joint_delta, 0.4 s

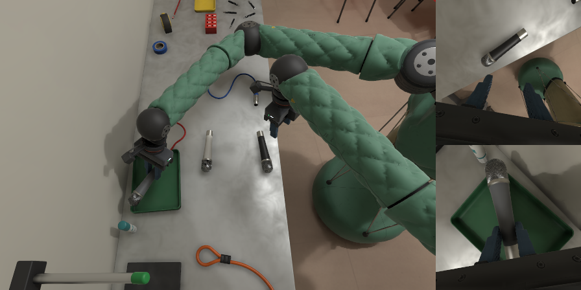R joints 56 72 -46 91 79 -79 0, 816 -653 67, 38 9 -92, 24 -97 1, 25. L joints 106 -20 -89 86 106 -94 17, 461 -445 167, 3 14 -99, -100 -2 -3, 54. Torso joints 509. Camera 853 -292 855, -29 -32 -90, -70 71 -3

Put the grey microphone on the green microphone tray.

R472501496502491535506475
